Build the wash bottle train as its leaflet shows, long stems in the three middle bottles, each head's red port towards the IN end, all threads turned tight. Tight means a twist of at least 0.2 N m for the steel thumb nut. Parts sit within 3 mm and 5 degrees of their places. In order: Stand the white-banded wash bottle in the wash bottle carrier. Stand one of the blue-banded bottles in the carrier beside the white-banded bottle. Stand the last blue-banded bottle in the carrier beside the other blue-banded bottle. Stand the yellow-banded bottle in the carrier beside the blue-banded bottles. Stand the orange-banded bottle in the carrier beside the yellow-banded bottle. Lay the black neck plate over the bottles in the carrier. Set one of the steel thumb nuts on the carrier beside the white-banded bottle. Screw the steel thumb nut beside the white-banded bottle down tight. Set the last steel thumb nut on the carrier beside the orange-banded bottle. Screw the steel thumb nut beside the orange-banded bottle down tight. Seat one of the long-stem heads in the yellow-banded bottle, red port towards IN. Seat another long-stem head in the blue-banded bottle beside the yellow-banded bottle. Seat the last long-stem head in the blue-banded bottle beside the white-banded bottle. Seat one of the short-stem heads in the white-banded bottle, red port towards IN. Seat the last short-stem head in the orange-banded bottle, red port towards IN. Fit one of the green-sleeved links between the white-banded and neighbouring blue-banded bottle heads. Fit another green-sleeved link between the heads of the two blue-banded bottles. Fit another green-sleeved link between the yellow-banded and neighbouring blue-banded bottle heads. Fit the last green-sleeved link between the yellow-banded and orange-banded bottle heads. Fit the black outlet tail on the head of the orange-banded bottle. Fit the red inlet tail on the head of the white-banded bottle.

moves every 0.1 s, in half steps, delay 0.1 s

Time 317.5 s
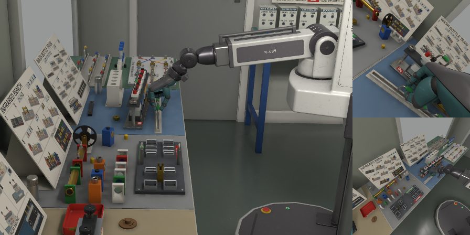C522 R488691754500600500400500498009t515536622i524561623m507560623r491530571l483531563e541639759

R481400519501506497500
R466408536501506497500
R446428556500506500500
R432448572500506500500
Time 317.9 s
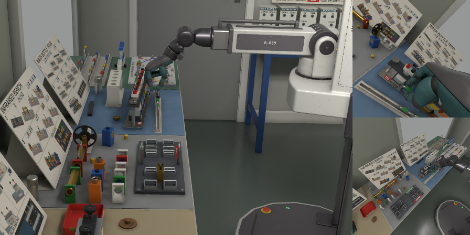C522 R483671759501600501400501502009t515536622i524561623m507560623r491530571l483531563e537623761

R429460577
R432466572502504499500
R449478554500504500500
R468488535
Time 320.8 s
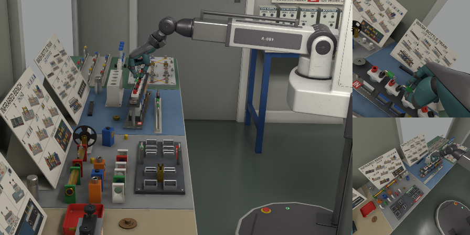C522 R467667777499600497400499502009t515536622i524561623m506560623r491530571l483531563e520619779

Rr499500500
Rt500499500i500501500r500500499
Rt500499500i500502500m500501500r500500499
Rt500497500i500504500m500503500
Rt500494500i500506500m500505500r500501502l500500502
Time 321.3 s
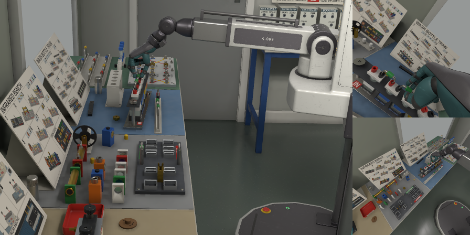C522 R467667777499600497400499502013t515534622i524563623m507561623r492529572l483531563e520619779

Ri500504500m500505500r500501503l500500504
Rr500501503l500500505
Rr500501503
Rr500501503
R498496501l500501502
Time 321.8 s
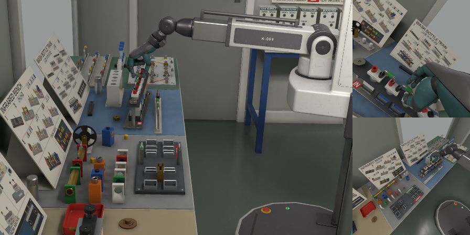C522 R467667777499600497400499502023t515529622i524567623m507567623r492531576l482531568e520619779

R498480501l500501502
R501462502t500499500m500501500l500501502
R509442499
R523442495
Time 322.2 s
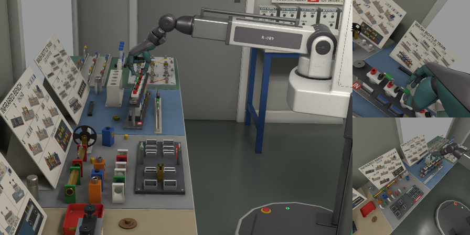C522 R467662777499600497400499502024t515528622i524567623m507567623r492531578l482532570e520615778

R542474492502498499500
R559516488
R567552483502498499500
R566572484502498499500
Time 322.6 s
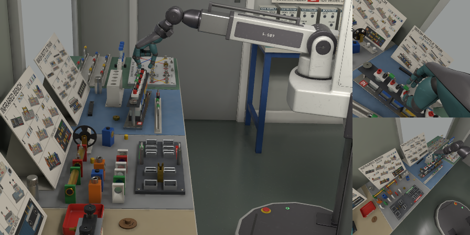C522 R475657775499600498400499501025t515528622i524567623m507568623r492531578l482532570e528611776

R555588489503498498500
R540596491
R521598496502498499500
R507592500502498499500
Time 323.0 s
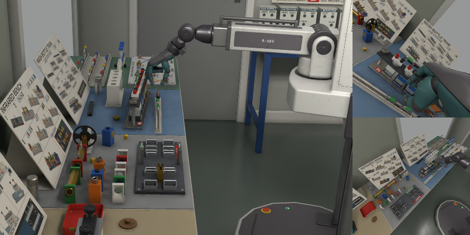C522 R487675771500600499400500500025t515528622i524567623m507568623r492531578l482532570e540625773

R501570502502498499500
R498544501
R498520501
hold
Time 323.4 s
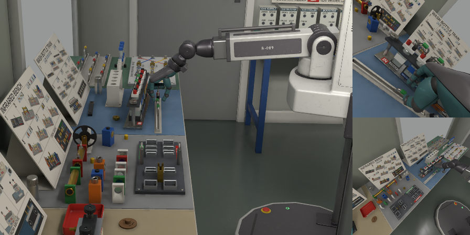C522 R488690771500600501400500498025t515528622i524567623m507568623r492531578l482532570e540637773

hold
R499512503500498500500
R498526504
R497530502
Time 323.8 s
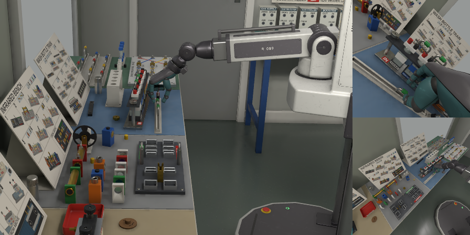C522 R488692771500600501400500498025t515528622i524567623m507568623r492531578l482532570e540638773

R498524501
R501514502
hold
hold
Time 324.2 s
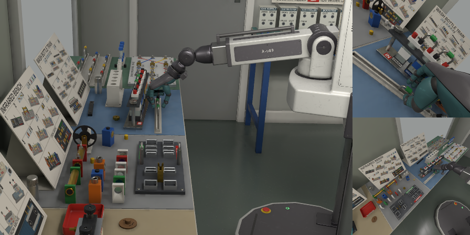C522 R488697771500600501400500497025t515528622i524567623m507568623r492531578l482532570e540643773

R498500501t500503500i500499500m500498500
Rt500506500i500496500m500495500
hold
Rt500505500i500496500m500495500
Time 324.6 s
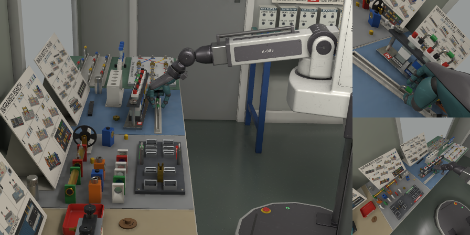C522 R488697771500600501400500497019t515531622i524565623m507565623r492531578l482532570e540643773

Rt500505500i500496500m500495500
Ri500496500m500495500
Rt500504500i500496499m500495500
Rt500500499i500495499m499500500
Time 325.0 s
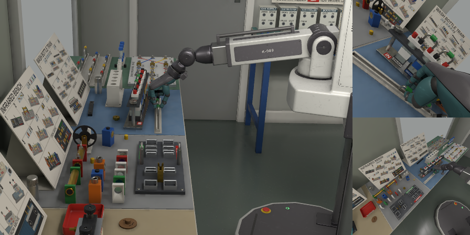C522 R488697771500600501400500497010t515535623i524561623m507560623r492531578l482532570e540643773

Rt500502499i499500500m499498499
Rt500507497i499499500m499497498r500499498l500500499
Ri499500500r500499496l501499497
Ri500499500l501499496
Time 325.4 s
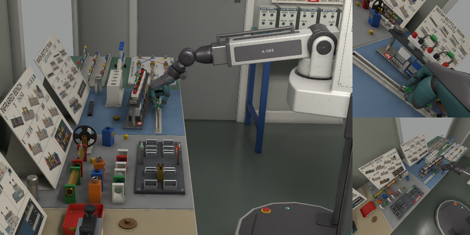C522 R488697771500600501400500497009t515535622i523560622m506560623r492531578l482532569e540643773

Rt501505499i500498500m500496499r500499496
Rr500499496l501500497
Rr500499496
R499498503
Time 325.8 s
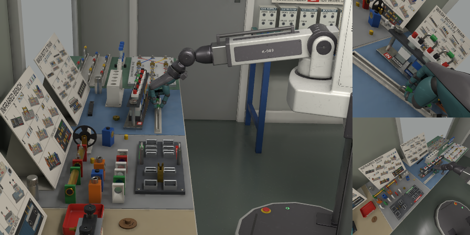C522 R488697771500600501400500497009t515536622i524560622m506559623r492530573l483531565e540643773

R499482503
R498462501
R498432501500502500500
R496408505500504500500
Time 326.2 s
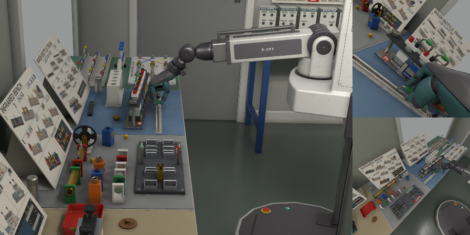C522 R488691771500600501400500498009t515535622i524560622m506559623r492530572l483531564e540639773

R485400517500504500500
R470406531500506500500
R450426551500506500500
R436446567502506499500t499506498m500498499r500500498
